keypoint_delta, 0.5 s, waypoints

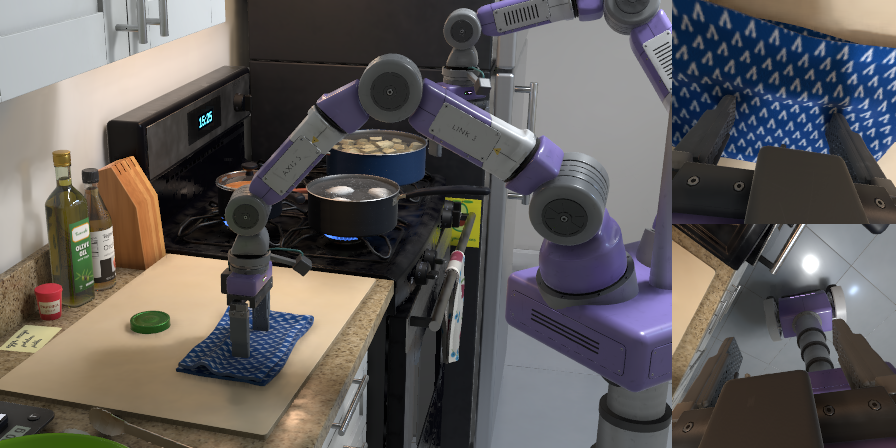R 235 459 1790, 0 100 0, 85 0 52, 94. L -139 702 1454, -1 100 0, 24 0 97, 94. Camera 731, 0 33 95, 100 0 0

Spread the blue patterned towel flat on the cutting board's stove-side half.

R500500500 L495466481500500501501500501
